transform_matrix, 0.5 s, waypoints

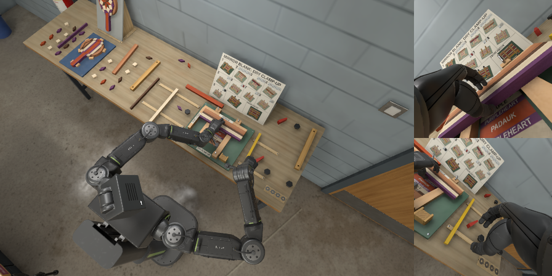R 523 -292 230, 0 0 -100, 100 0 0, 40, tips 12 13 104, 20 65 105, 6 65 105, -9 33 55, -18 33 50. L 710 -28 63, 51 0 -86, -86 -1 -51, 40, tips 13 -12 104, 20 -66 105, 5 -65 105, -9 -34 55, -18 -33 50. Base. Camera 143 -326 1355, 32 23 -92, 57 -82 0
right matrix: 0.002 1.000 -0.001 0.523 1.000 -0.002 0.005 -0.292 0.005 -0.001 -1.000 0.230; gripper: 0.040; thumb: 0.012 0.013 0.104; index: 0.020 0.065 0.105; middle: 0.006 0.065 0.105; ring: -0.009 0.033 0.055; little: -0.018 0.033 0.050
left matrix: 0.008 -0.859 0.512 0.710 -1.000 -0.006 0.004 -0.028 0.000 -0.512 -0.859 0.063; gripper: 0.040; thumb: 0.013 -0.012 0.104; index: 0.020 -0.066 0.105; middle: 0.005 -0.065 0.105; ring: -0.009 -0.034 0.055; little: -0.018 -0.033 0.050
base: 0.000 0.000 0.000

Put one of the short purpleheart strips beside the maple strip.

right matrix: 0.013 0.999 0.040 0.571 0.996 -0.010 -0.091 -0.259 -0.090 0.041 -0.995 0.203; gripper: 0.048; thumb: 0.012 0.009 0.104; index: 0.020 0.069 0.105; middle: 0.006 0.069 0.105; ring: -0.009 0.034 0.055
left matrix: 0.007 -0.858 0.513 0.696 -1.000 -0.006 0.004 -0.028 0.000 -0.513 -0.858 0.077; thumb: 0.013 -0.013 0.104
